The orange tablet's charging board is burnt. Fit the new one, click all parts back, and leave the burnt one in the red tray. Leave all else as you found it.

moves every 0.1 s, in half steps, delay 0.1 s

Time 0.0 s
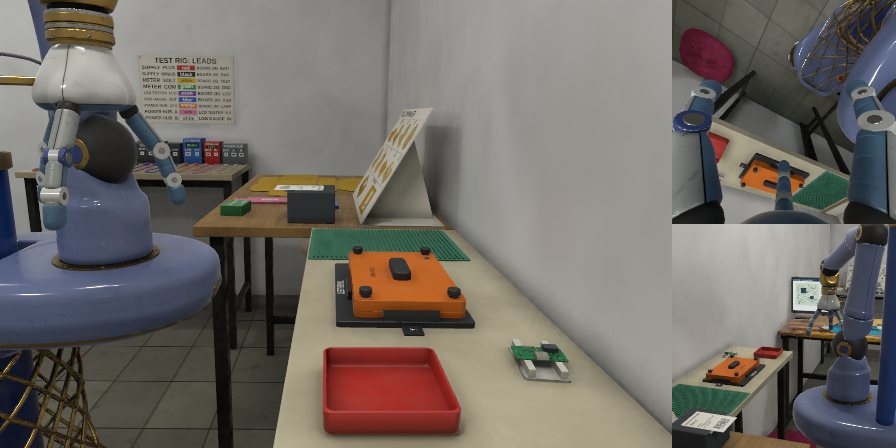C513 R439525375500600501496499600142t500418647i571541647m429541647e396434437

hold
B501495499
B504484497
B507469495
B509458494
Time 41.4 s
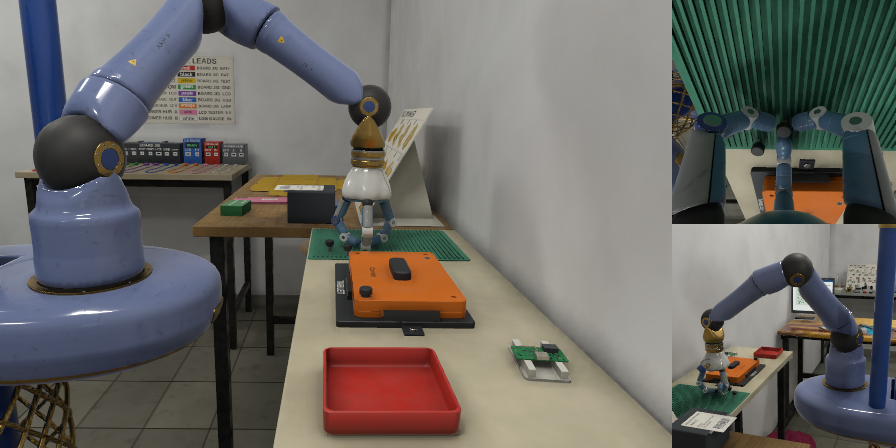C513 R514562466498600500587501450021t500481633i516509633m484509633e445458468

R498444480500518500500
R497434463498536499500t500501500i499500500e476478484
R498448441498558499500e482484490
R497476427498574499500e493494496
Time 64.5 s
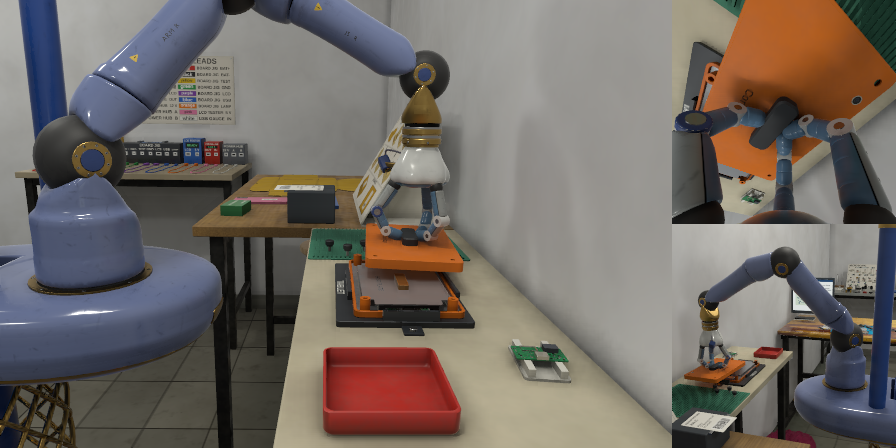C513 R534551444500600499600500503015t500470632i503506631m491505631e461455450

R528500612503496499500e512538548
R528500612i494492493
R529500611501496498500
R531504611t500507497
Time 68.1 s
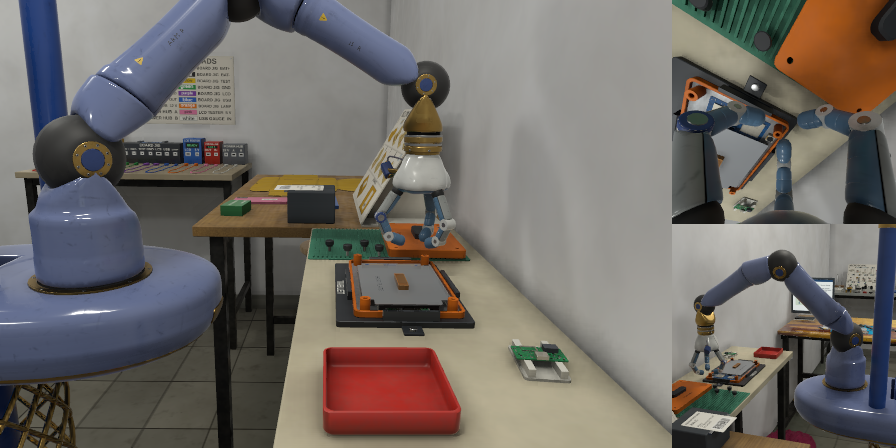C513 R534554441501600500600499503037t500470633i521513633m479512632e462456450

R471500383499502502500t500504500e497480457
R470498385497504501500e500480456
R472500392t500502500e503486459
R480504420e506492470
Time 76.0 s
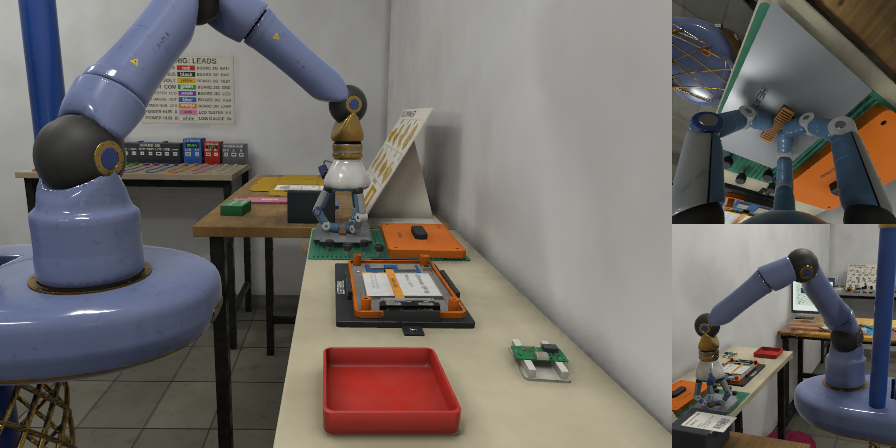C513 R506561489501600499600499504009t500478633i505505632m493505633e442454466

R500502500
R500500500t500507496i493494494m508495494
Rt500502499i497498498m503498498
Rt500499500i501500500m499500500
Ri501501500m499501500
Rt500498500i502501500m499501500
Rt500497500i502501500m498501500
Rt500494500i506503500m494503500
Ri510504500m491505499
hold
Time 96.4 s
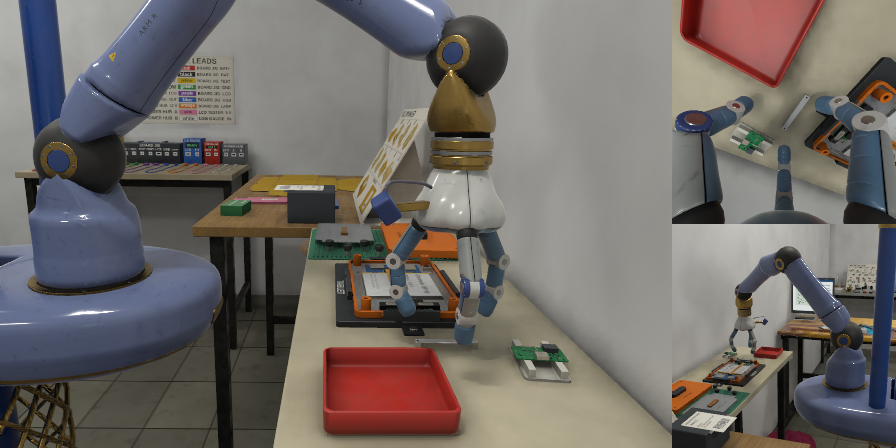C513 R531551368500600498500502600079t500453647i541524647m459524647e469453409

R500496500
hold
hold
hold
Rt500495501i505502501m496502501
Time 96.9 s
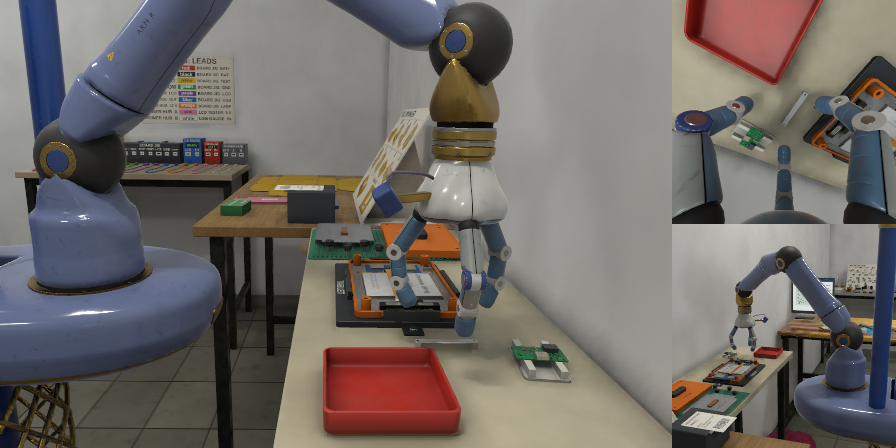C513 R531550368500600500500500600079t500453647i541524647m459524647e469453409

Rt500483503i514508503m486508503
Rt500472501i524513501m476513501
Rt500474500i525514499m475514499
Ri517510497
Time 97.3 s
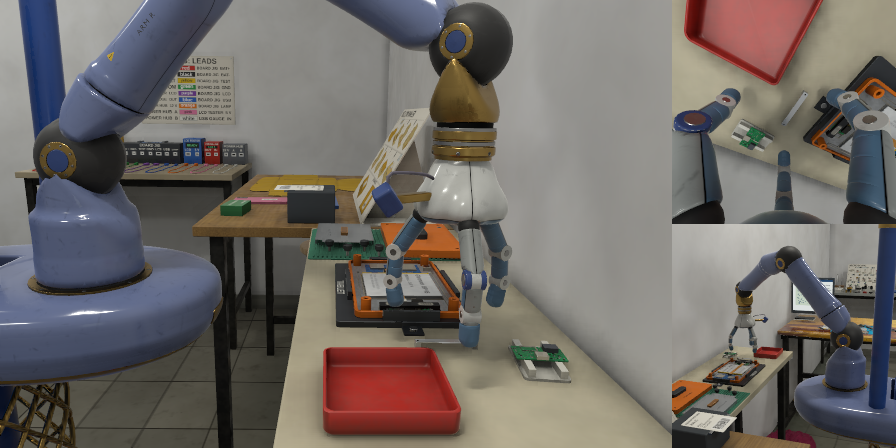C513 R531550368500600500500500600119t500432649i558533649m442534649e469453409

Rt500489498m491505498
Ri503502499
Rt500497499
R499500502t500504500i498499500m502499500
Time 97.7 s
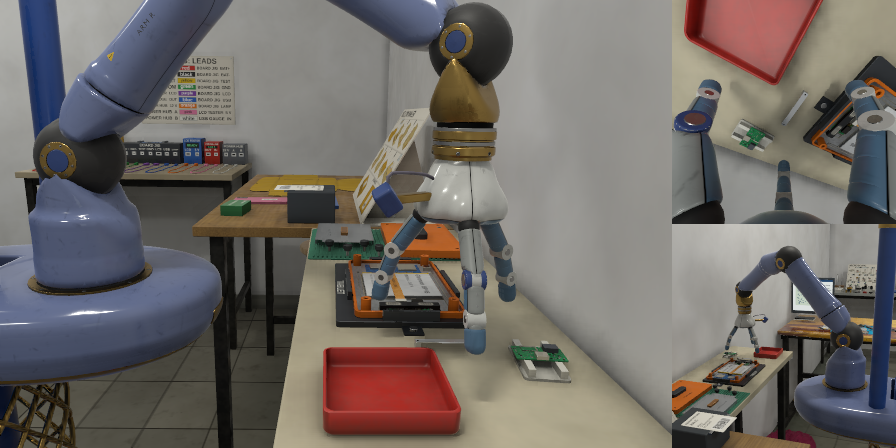C513 R531550368500600500500500600142t500417647i571541647m429541647e469453409

R496500511500510500500t500511500i492496500m507496500
R495500522500524500500t500512500i490494500m510494500
R494498532500532500500t500510499i491495499m509495499
R493498535500538500500t500507499i491495499m509495499
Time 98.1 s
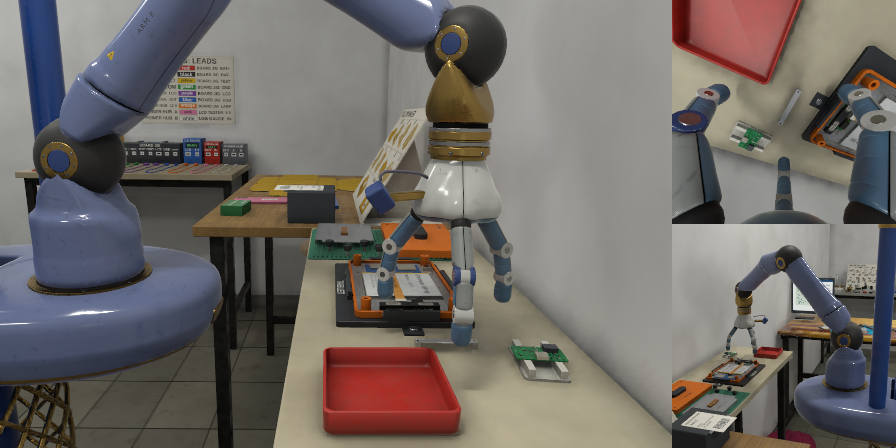C513 R530550371500600500510500599128t500428647i562536647m438536647e468453410

R493498540500540500500t500506500i491495500m509495500
R493500540500540500500t500505500i490494500m510494500
R493500540500538500500t500506500i489494500m511494500
R492500537502538501500t500507500i490494500m510494500e494494532
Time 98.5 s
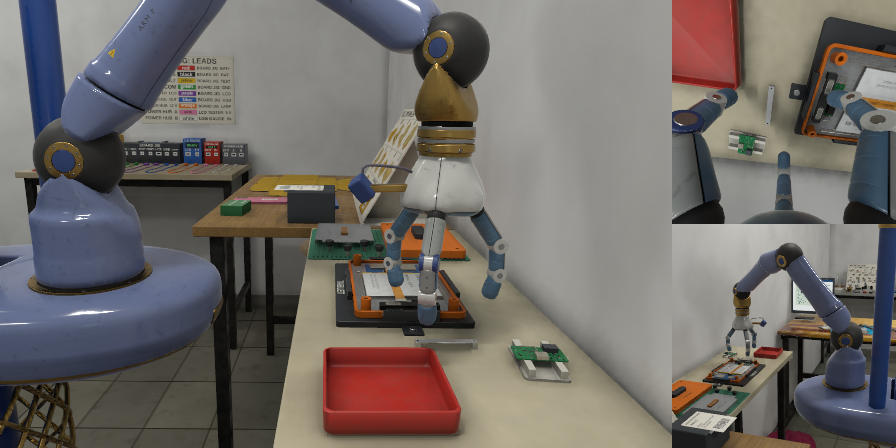C513 R529550380500600500541500591103t500437647i550529647m450529647e466450417

R492500537502538501500t500508500i490494500m510494500e494496532
R493500540500538500500t500508500i490494497m510494498
R493500540500540500500t500508500i490494494m510494494
R492500537500540500500t500509500i490494490m510494490
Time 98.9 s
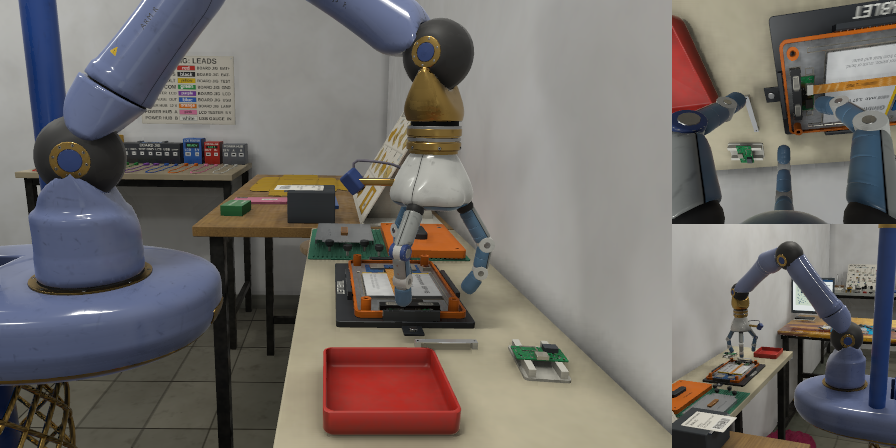C513 R527550388500600500562500578081t500445647i539523645m461523646e464449422

R492500537502538501500t500509500i489493489m511494488
R492498537502538501500t500511495i490494491m510494491
R494498538500538500500t500512491i490495495m510495495
R493500540500538500500t500512488i491495498m509495498
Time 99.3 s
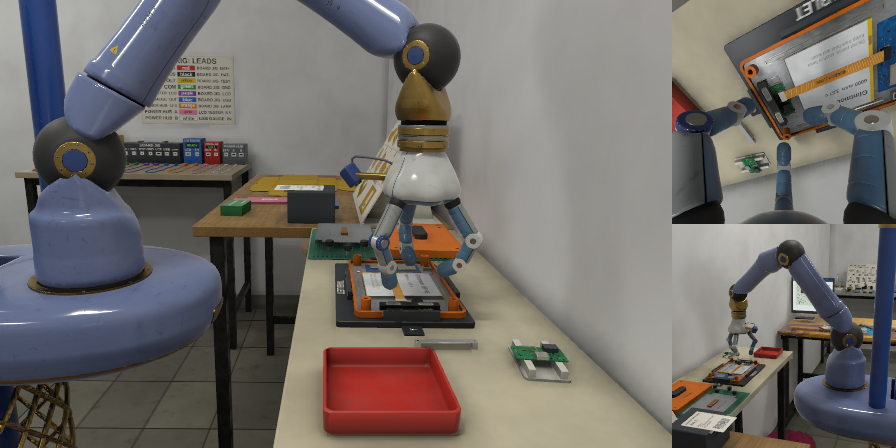C513 R526550396500600500584500555049t500460642i525514633m475514633e461448428

R491500539500540500500t500512490i495497500m505497500
R492500537502540501500t500509494i496497500m504497500
R494500538502538501500t500507498m503498500
R493502540499538502500t500505500i498499500
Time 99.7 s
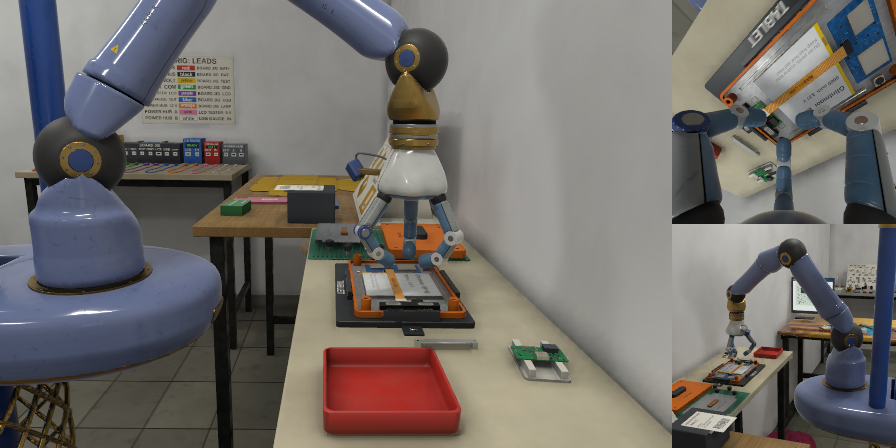C513 R524550404500600500596500529032t500472633i519511633m481511633e459447433

R492506537500538500500t500505500e492504531
R493512535500534500500t500505500
R494522525500526500500t500503499i498499499m502499499
R498530514500516500500t500504498i495497497m505497497
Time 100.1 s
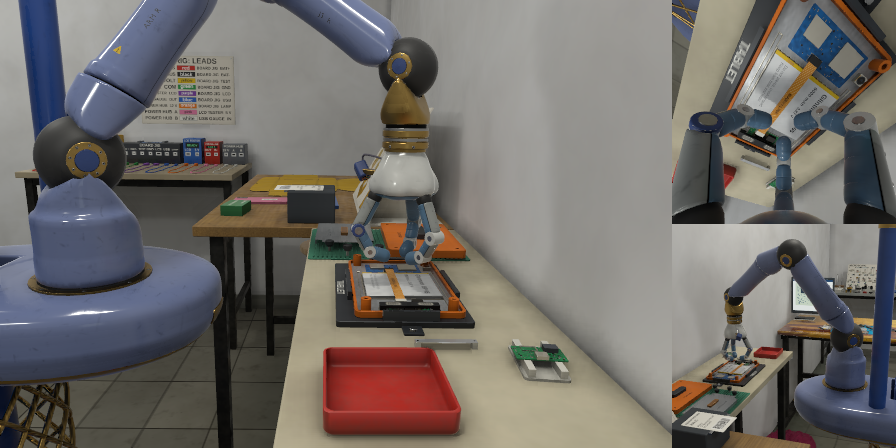C513 R523552411500600500600500507026t500478633i518510633m482510632e458448437

R500532506t500500499i499500500m501500500
R499528502502502501500t500501501i501501501m498501501
R500518500t500500501m497502502
R500506500i502501501
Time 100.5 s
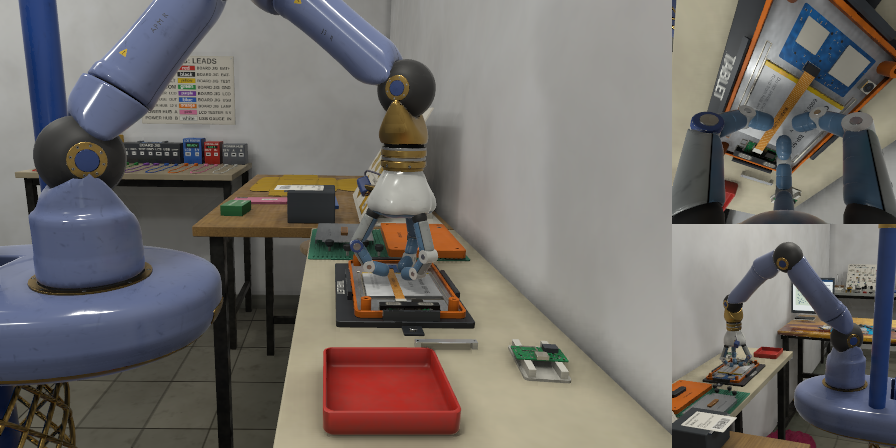C513 R522558412500600500600500501023t500479632i516510632m484509632e460450439

hold
hold
hold
R500506500
R499512497
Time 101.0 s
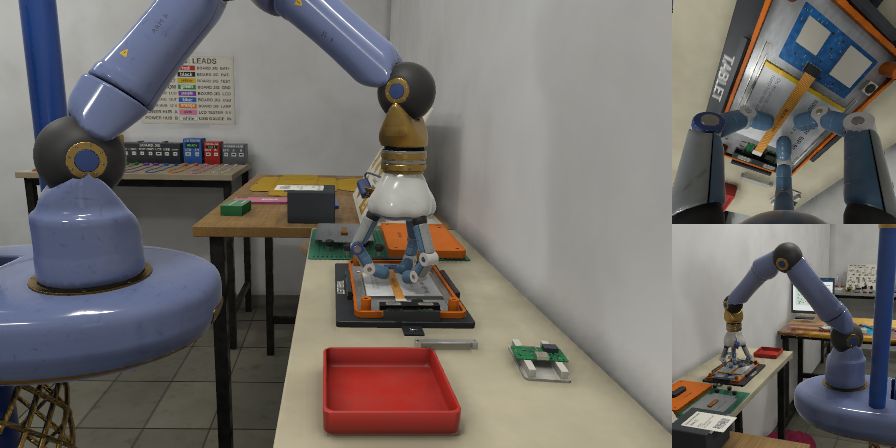C513 R522558412500600500600500502025t500479633i517510633m482510633e461450439

R501516498
R500512500
hold
R499504502t500503500i498499500m502499500
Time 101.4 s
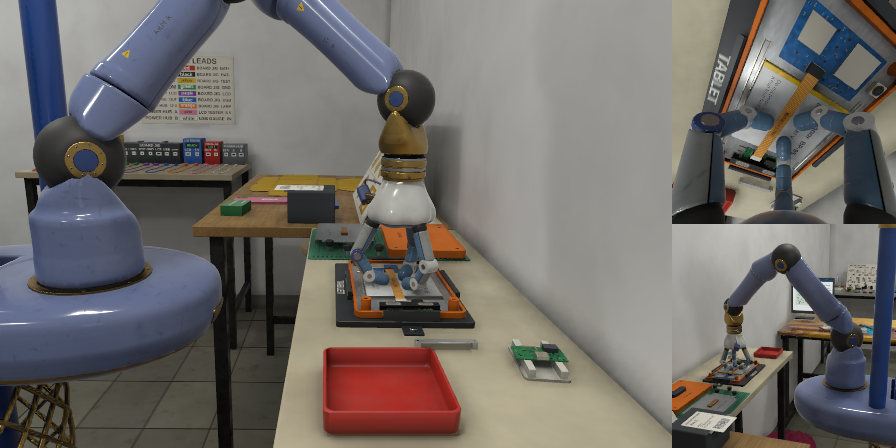C513 R522561412500600500600500501025t500480632i517510632m482510632e462451439

Rt500505500i496498500m504498500
hold
R500504500t500504501i496498501m504498501
Rt500498501i496498501m504498501
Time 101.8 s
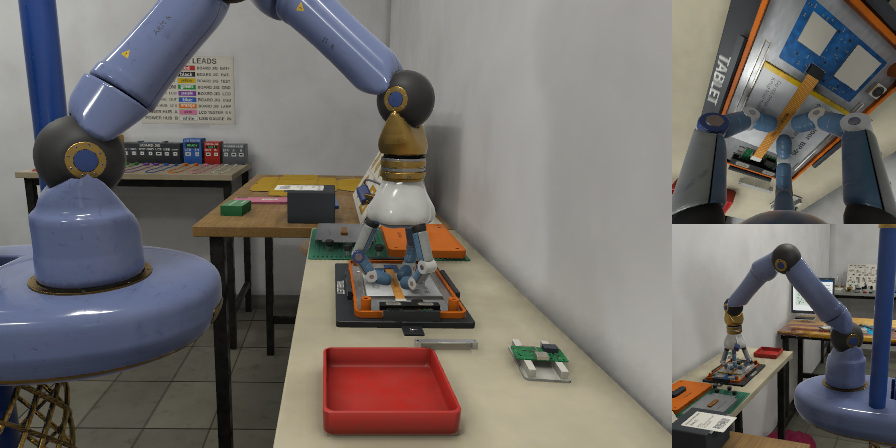C513 R522561412500600500600500502017t500484632i514508632m486508632e462451439

Ri496497500
Ri496497500m504497500
Ri496497500m504498500
Ri496498500m504498500
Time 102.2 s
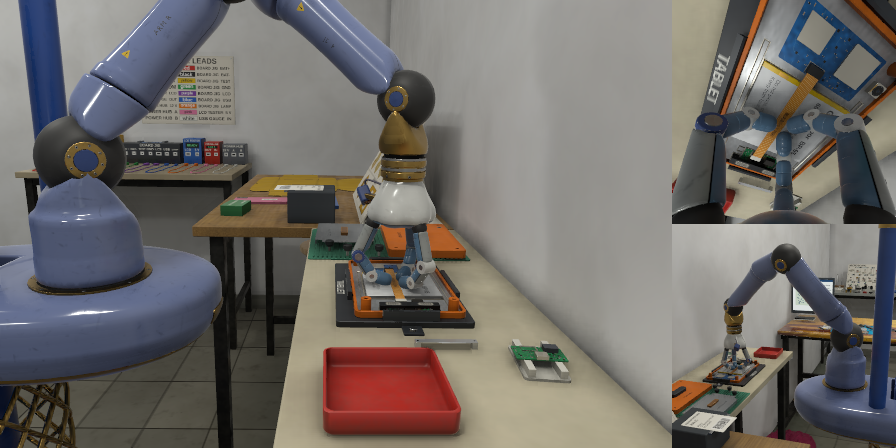C513 R523561412500600500600500501012t500482632i510506632m489506632e462451439

Ri496498501m504498501
Ri496498501m504498501
Ri496498500m504498500
Rt500501500i499499499m501500499
Rt500504498i497498497m503498497
Ri496498496m504498496
Rt500504498i495497497
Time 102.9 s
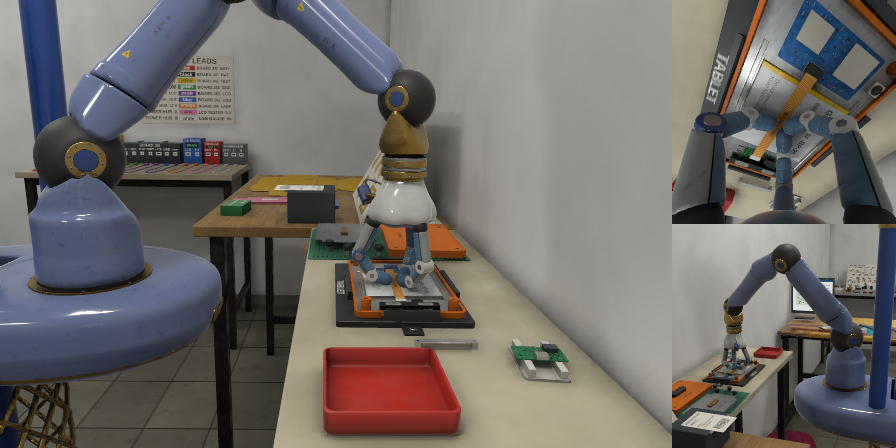C513 R523561412500600500600500502007t500483632i507505632m493504632e462451439

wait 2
R495500496
R492496493
R492494493
R494492494
Rt500502499m504496497
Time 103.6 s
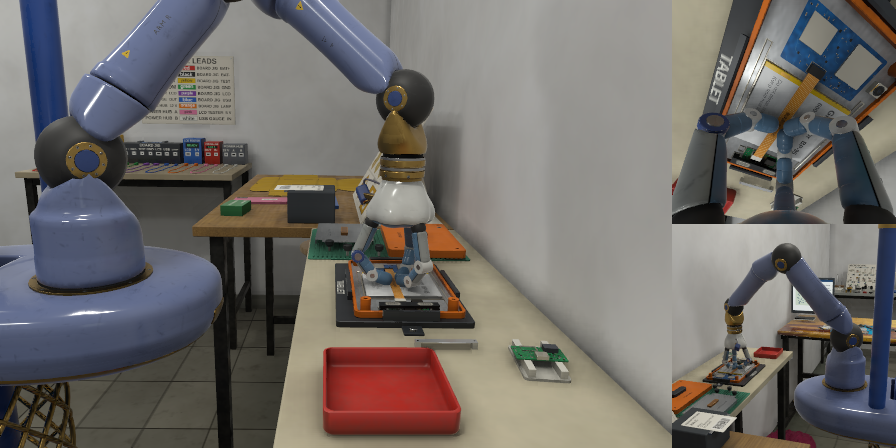C513 R522560412500600500600500502005t500485632i506505632m494505632e461450439

hold
hold
R498494506t500503499
R501492517
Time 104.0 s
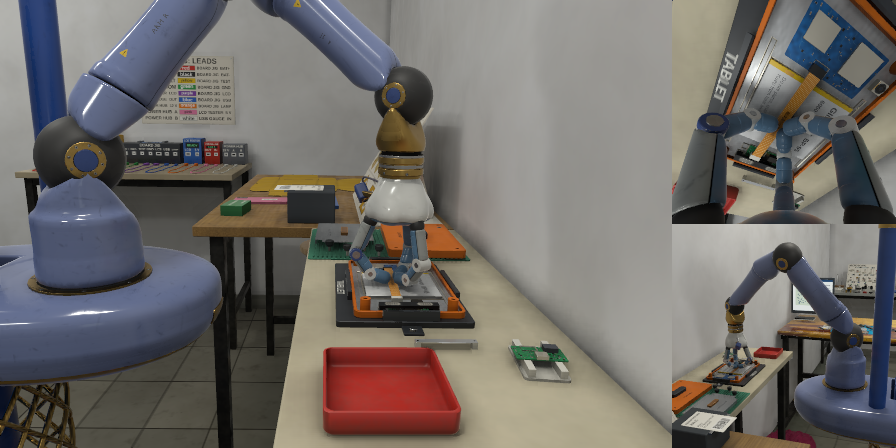C513 R521559411500600500600500501005t500484632i506504632m494504632e461450438

R503494535
R506498546
R505500550
R505500544
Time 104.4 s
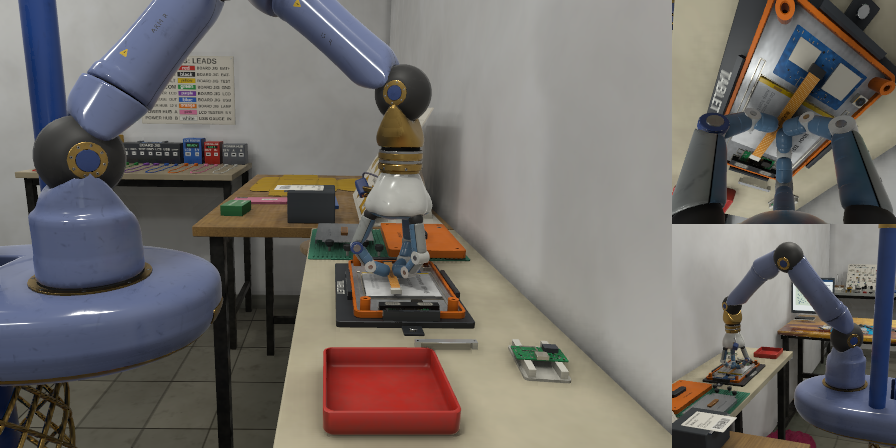C513 R522559418500600500600500501005t500484632i506504632m494504632e459450442

R503504528m504497498
R501508511
R499506502
hold
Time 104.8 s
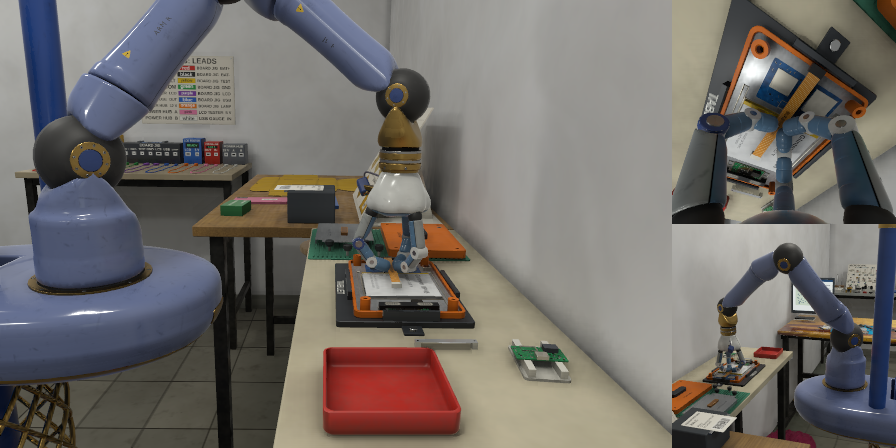C513 R523559423500600500600500502004t500484632i506504632m494504632e459451443

R500502500
hold
Rm504498498
R499502504t500500499i500499498m500500498
R499502508t500496500i508504500m492504500
R499502515t500494500i513507500m487507500
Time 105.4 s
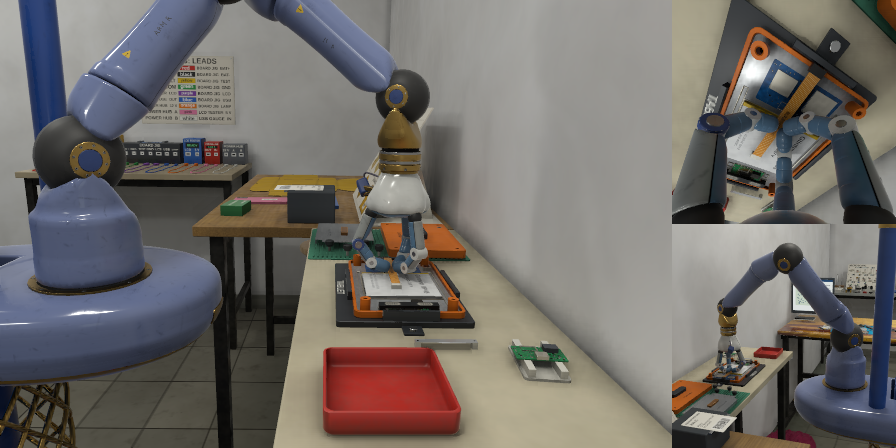C513 R523559424500600500600500501005t500484632i506504632m494504632e459451443

R499500521t500493502i514507501m486508501
R499500523t500496501i509505501e494504517
R499500521i504502500m496502500
R501500517m499500500
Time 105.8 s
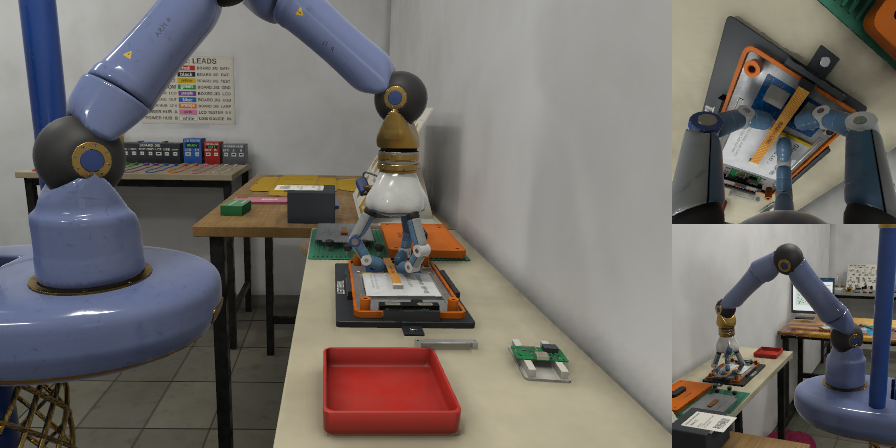C513 R523560428500600500600500502030t500477633i520511633m480512632e458451446

R501498511
hold
hold
R500500500
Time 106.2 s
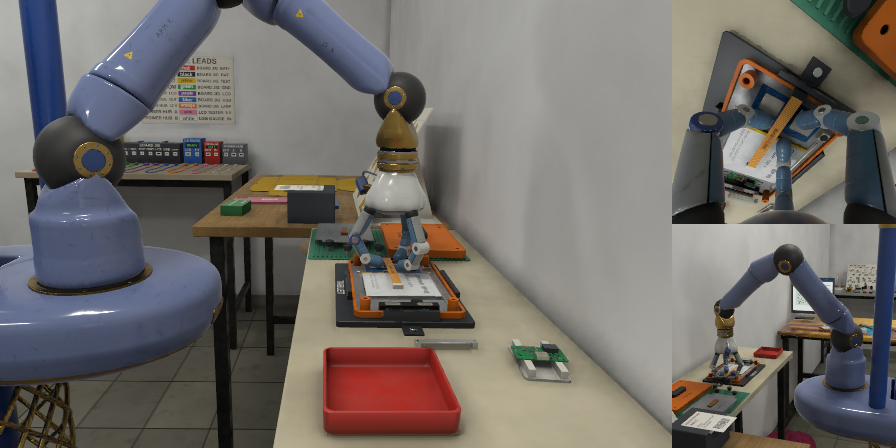C513 R523560430500600500600500502030t500477633i520511632m480511632e458451447

hold
R500498500
R500492500
R500482500
R500466500
R499456497
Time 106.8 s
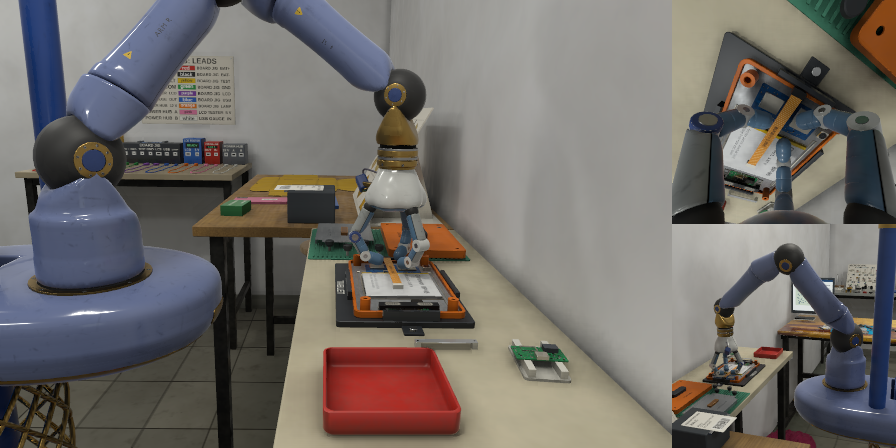C513 R523557430500600500600500502030t500477633i520511632m480511632e456450446

R498460499
R500474500
R502486501
hold
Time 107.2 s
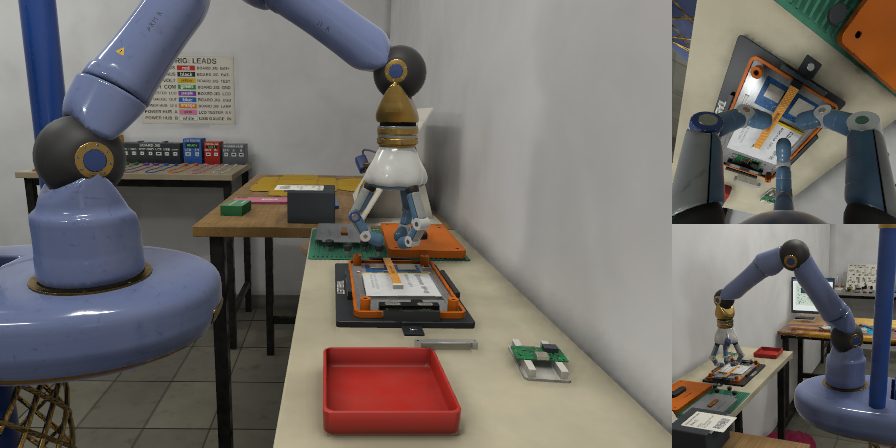C513 R523550430500600500600500502030t500477633i520511632m480511632e453448445

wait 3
Rt500498502i502501503m499501503
Rt500486510i512507511m488507511
Rt500465516i531518517m469518517
Rt500451512i544525512m456526512
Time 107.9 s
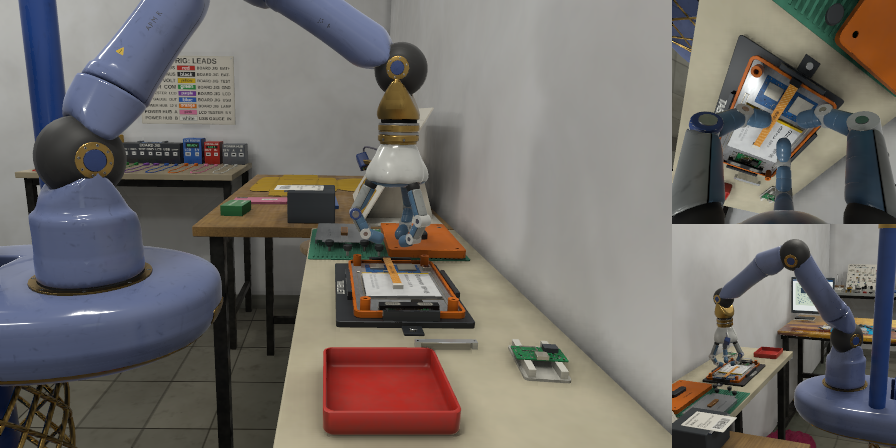C513 R523550430500600500600500502036t500474636i523513636m477513636e453448445

Rt500455504i540523504m460523504
hold
Rt500488497i510506497m490506497
hold
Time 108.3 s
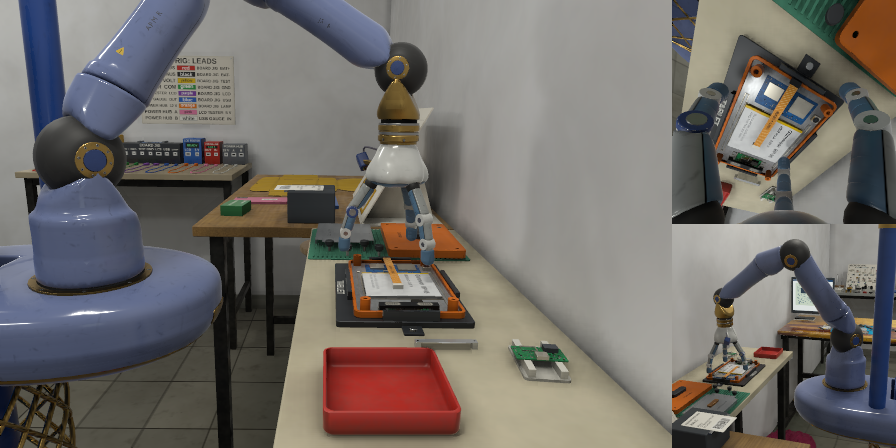C513 R523550430500600500600500502142t500420648i570540648m431540648e453448445

hold
R499500491500490500500t500508500i496498500m504498500
R500500481500480500500t500514500i491495500m509495500
R501500473500472500500i490494500m510494500
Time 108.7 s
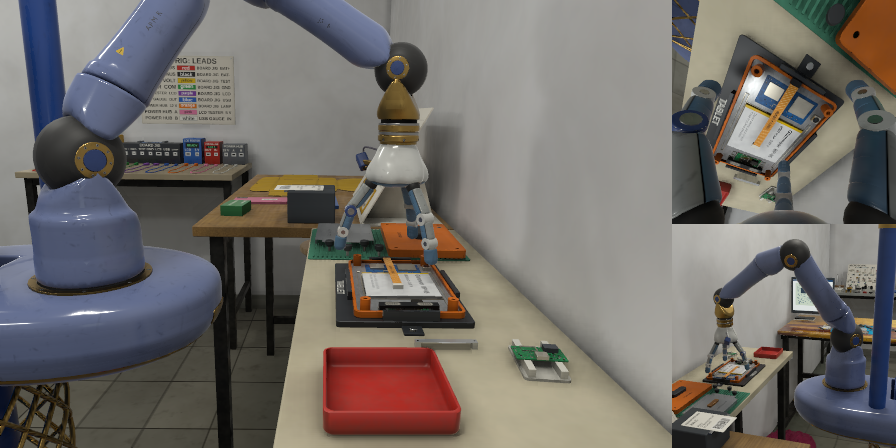C513 R523550429500600500600500506141t500422647i568539647m432539647e453448443

R501500471498468499500t500509500i491495500m509495500
R501500473498464499500t500505500i491495499m509495499
R499498470500464500500t500504500i491495500m509495500
R499498470500466500500t500504500i491495500m509494500
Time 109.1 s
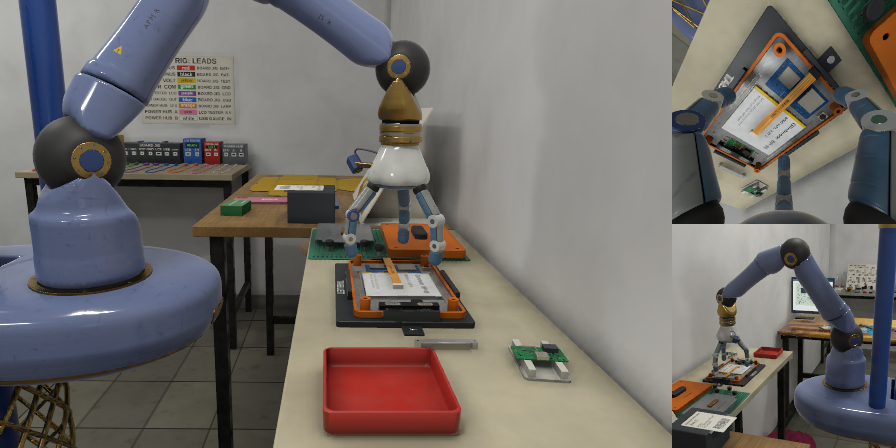C513 R523550423500600500595500530114t500435647i556532647m444532647e454446439

R501500471500466500500t500506500i490494500m510494500
R501500473500466500500t500507500i490494500m510494500
R501500471500466500500t500508500i490494500m510494500
R499500470500466500500t500508500i490494500m510494500e506498489
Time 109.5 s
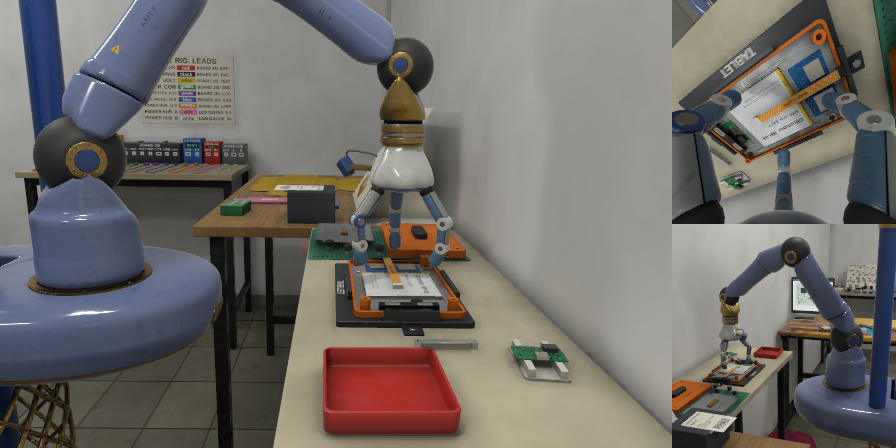C513 R523550418500600500587500550095t500440647i546527647m454526647e455446436

R501500471500466500500t500508500i490494500m510494500
R501500471500466500500t500508500i490494500m511494500
R499498470498466499500t500508500i489494500m511494500
R499498470498466499500t500511500i489494500m511494500
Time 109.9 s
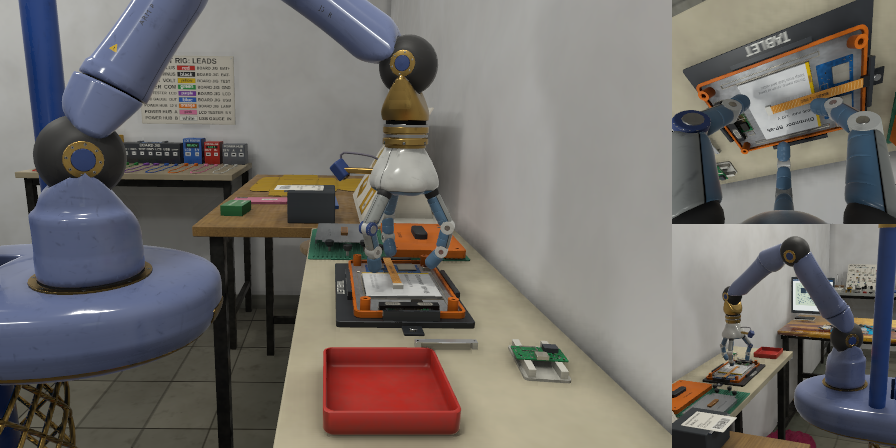C513 R523550412500600500572500570071t500450647i535520647m465520647e456446433

R501500473500466500500t500512500i489494500m511494500
R501500471500466500500t500512500i489494500m511494500
R501500471500466500500t500513500i490494500m510494500
R499498470500466500500t500513500i495497500m505497500
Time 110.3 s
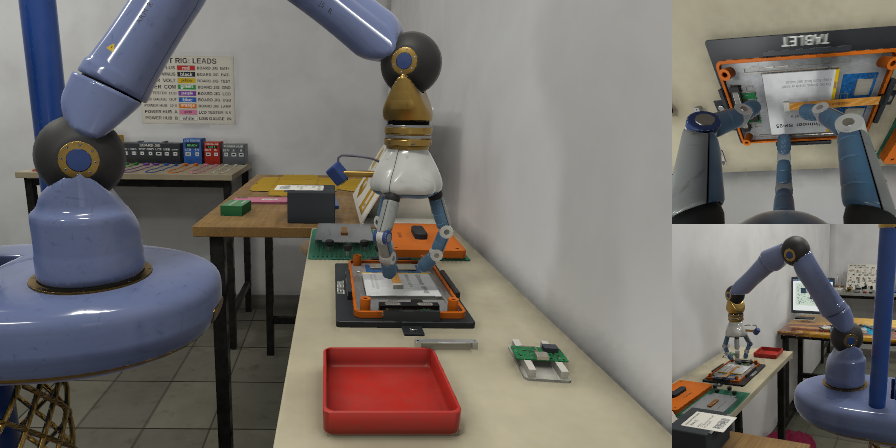C513 R523550405500600500550500587040t500465647i521512647m479512647e457445428

R501500471500466500500t500513500i495497500m504498500
R501500471498466499500t500505500i497498499m503498499
R501500471498466499500t500503498i492496497m507496497
R501498471500466500500t500503500i499500500m501499500
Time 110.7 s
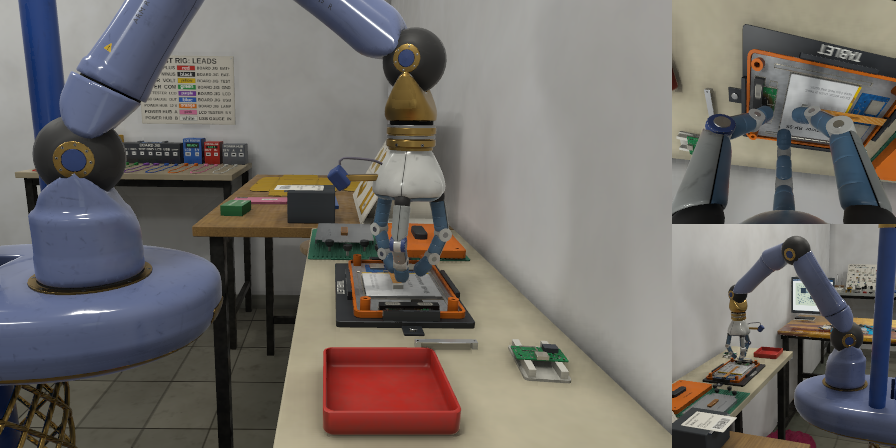C513 R523550400500600500530500596024t500478647i516509647m484509647e458445425

R501500473500468500500t500502499i499499499m501499499
R500506475500470500500t500505499i497498498m503498498
R499512479500474500500t500501501i502501501m498501501
R499518485500484500500t500501500i500500501m501500500
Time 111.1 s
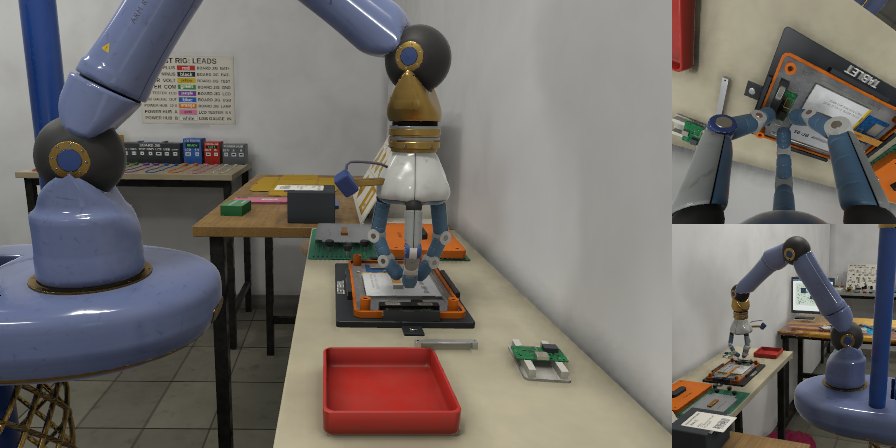C513 R523550394500600500506500600017t500480646i513507645m487507645e459445421

R500520494t500502499i498499499m503499499
R500512500t500501500i502501501m498501501
hold
hold
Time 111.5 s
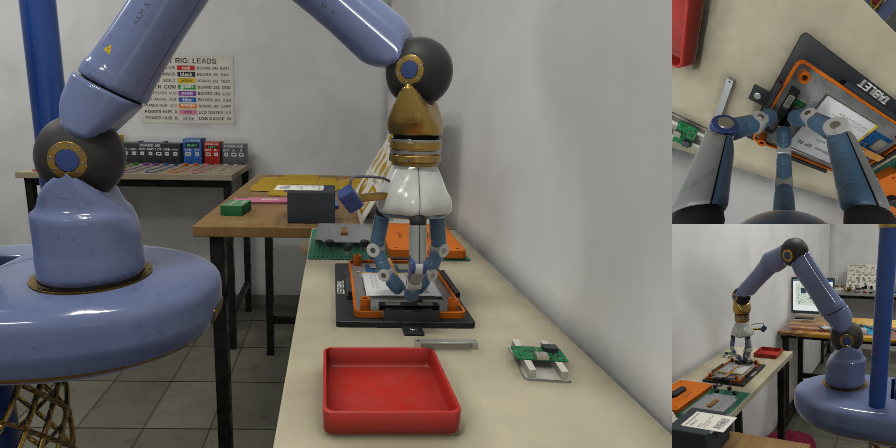C513 R523554392500600500499500600015t500483646i513507646m488507645e461446419

hold
hold
R500506500
R500512500
R500514500
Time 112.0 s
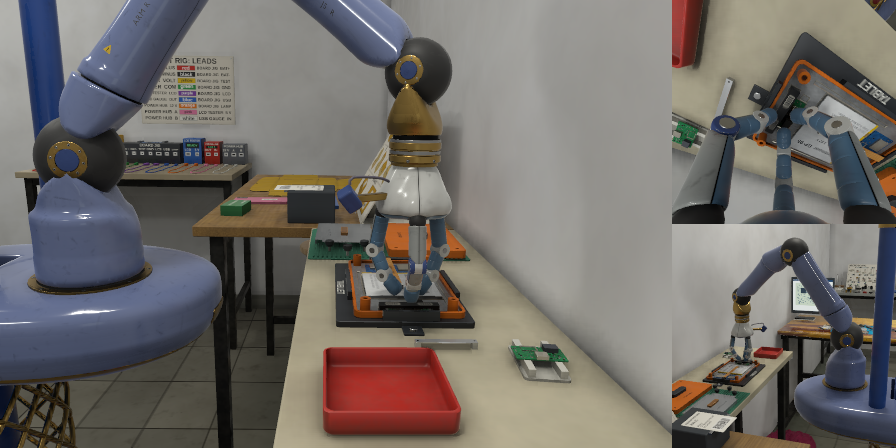C513 R523555393500600500499500600019t500482646i515509647m485508647e461447419

R499512502
hold
R500502500498500499500
Rt500502500i497498500m502499500
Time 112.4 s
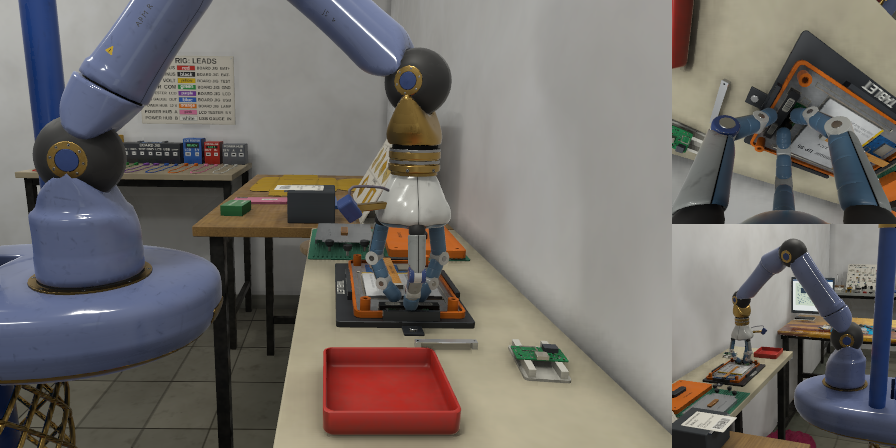C513 R523556393500600500499500600019t500482646i515509647m485508646e462447419

Rt500505500i495497500m504498500
hold
Rt500505500i495497499m504498500
Rt500505500i495497500m504498500
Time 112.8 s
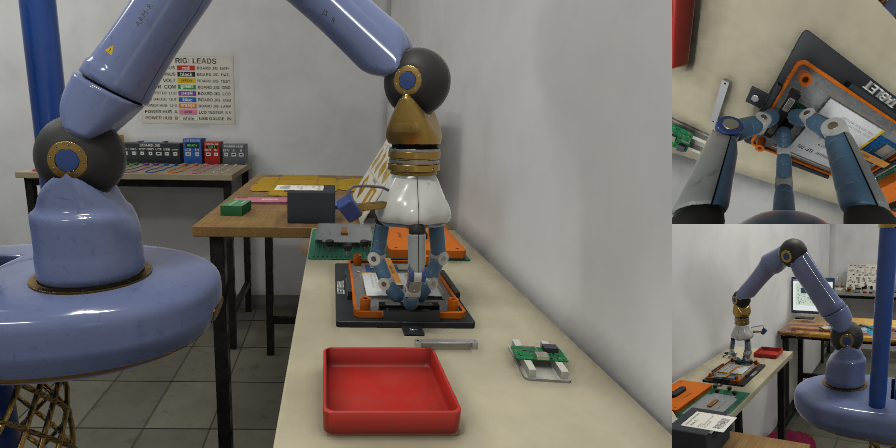C513 R523556393501600500499500600011t500486647i511506647m488507646e462447420

Rt500505500i495497500m504498500
Rt500506500i500499500m504497500
Rt500507499m505497500
Rt500508499m500499500
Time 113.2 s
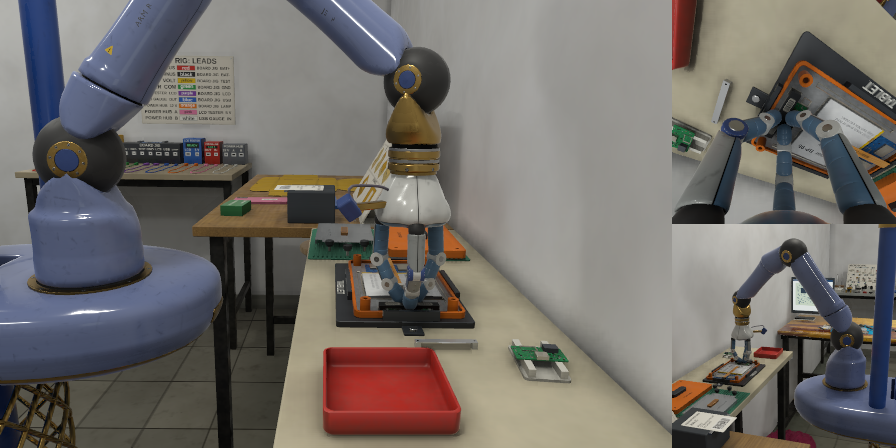C513 R523556392500600499499501600007t500488648i509506648m490506647e462447420

Rt500507496i491493496m507495496
Rt500510494i485490491m512492491
Rt500513491i480487487m517489488
hold
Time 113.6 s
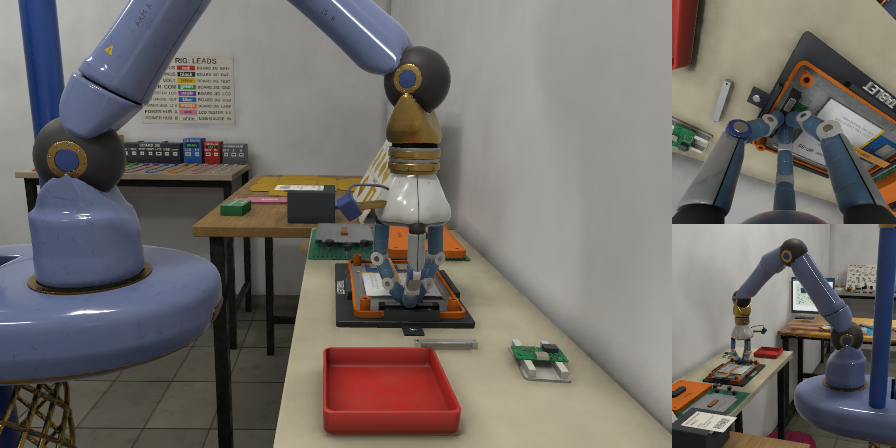C513 R523556392500600499499501600002t500491647i506506647m493506646e462447420

hold
R498498499
R499496497e501502504
R499492497
hold
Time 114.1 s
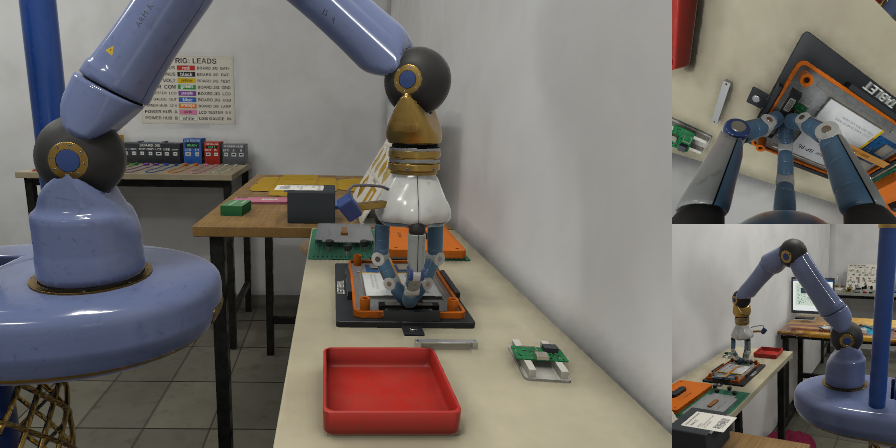C513 R523556392500600500499500600002t500491647i505506647m494506646e462447420

hold
R501496498
hold
hold
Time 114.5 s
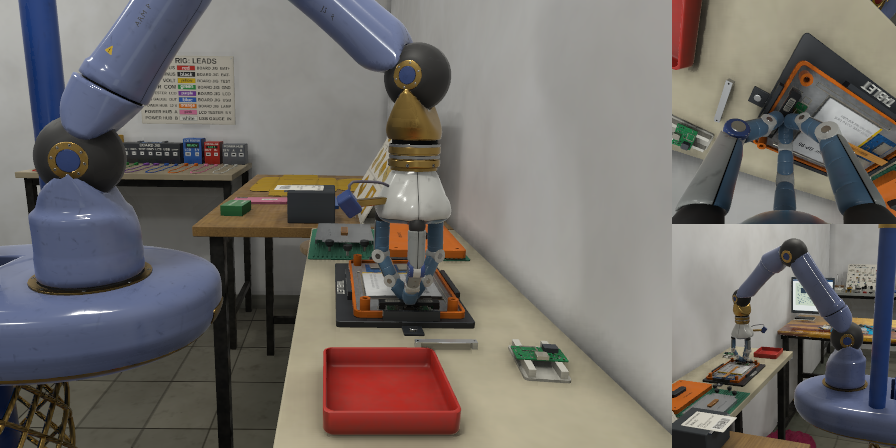C513 R523555392500600499499501600001t500491647i505506647m494506646e461447420

hold
R497484501
R492470498
R470470471
R443480441
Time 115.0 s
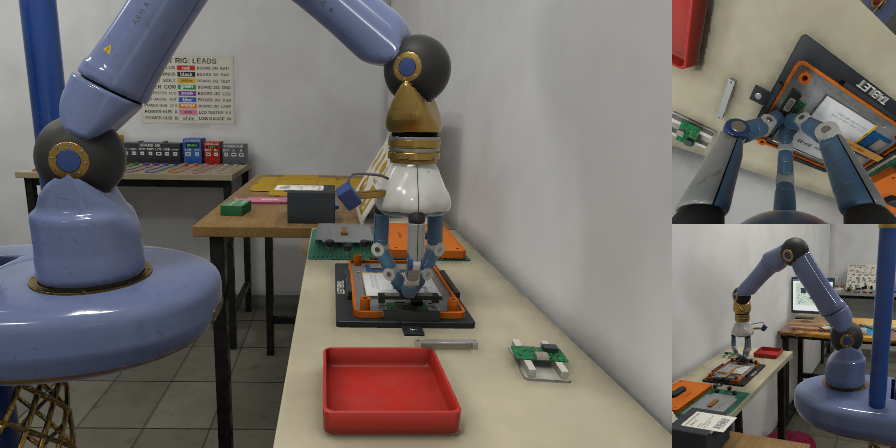C513 R522551392501600499499501600001t500491647i505506647m494506646e458445419

R424496424500500500500
R424512424498500499500
R447534449
R476550475
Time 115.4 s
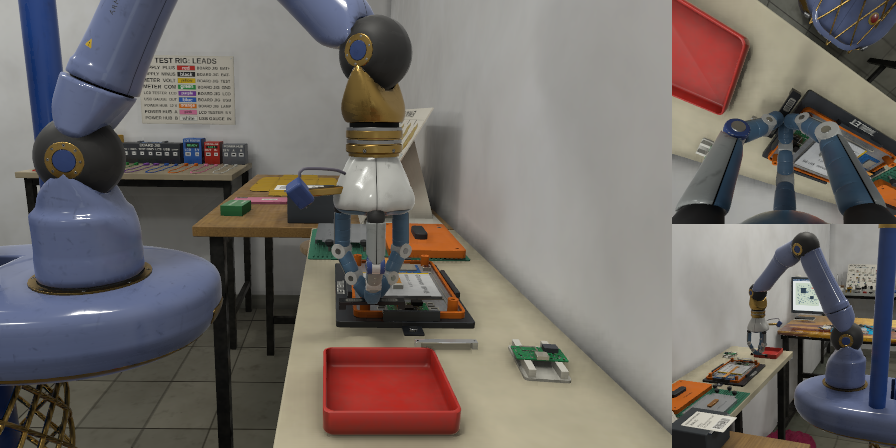C513 R507552377501600499499501600001t500491647i505506647m494506646e452442413

R494544494
R498526499
R500510500
hold
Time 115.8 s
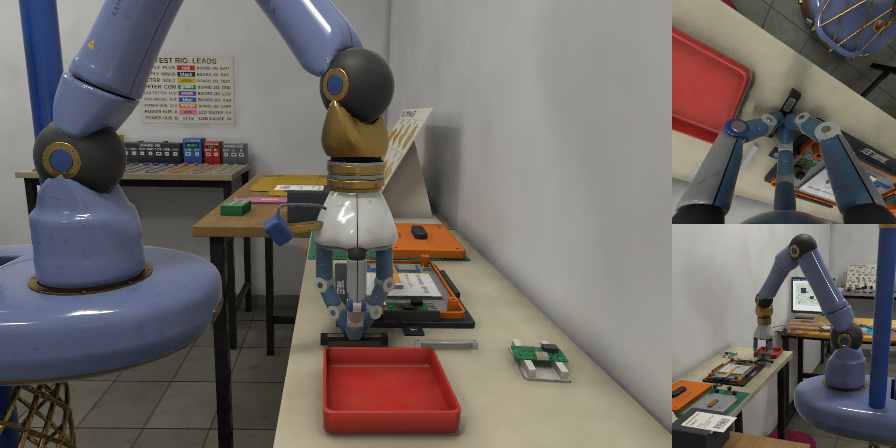C513 R506559376501600499499501600001t500491647i505506647m494506646e455443413

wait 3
R500500500
R500498500i485488489m514490490
Rt500509495i491491492m509492493
Rt500499498i502498497m499498498
Rt500493500i509502500m492502501
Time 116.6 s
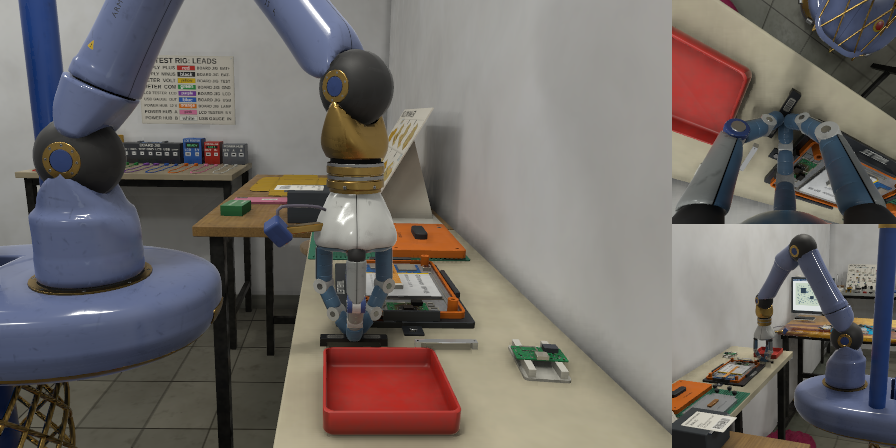C513 R506559376501600499499501600001t500490647i505505646m494506646e455443413

Rt500493500i510504501m491504501
Rt500493501
Rt500497500
hold
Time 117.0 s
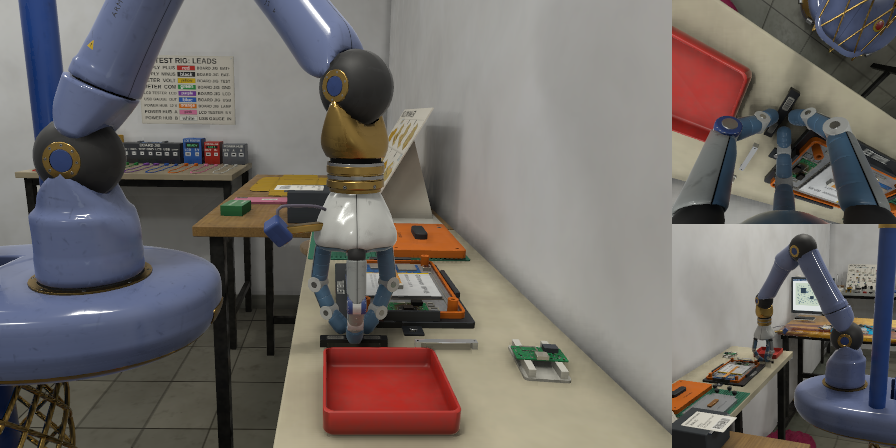C513 R506559376501600499499501600018t500482647i514508646m486508646e455443413

hold
hold
R500486500
R503470503
R520460521e488494517
